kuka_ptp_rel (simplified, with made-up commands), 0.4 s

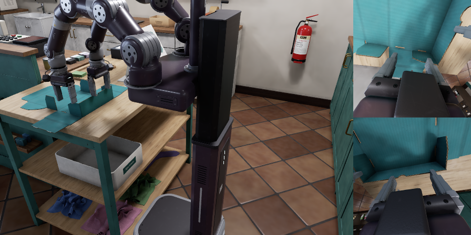R joints -25 42 19 93 0 26 26, 432 -15 86, 1 0 -100, -2 -100 0, 92. L joints -8 47 25 70 1 41 -83, 514 124 79, -5 0 -100, -100 1 5, 77. Torso joints 827. Base. Camera -412 927 602, 37 -79 -49, -91 -42 0

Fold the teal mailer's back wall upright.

R: PTP_REL {A1 0.01, A2 0.42, A3 0.17, A4 -0.22, A5 0.00, A6 -0.39, A7 -0.01}
R: GRIP(92.0)
L: PTP_REL {A1 0.62, A2 4.69, A3 -6.60, A4 -8.88, A5 -0.35, A6 8.88, A7 -0.40}
L: GRIP(75.6)
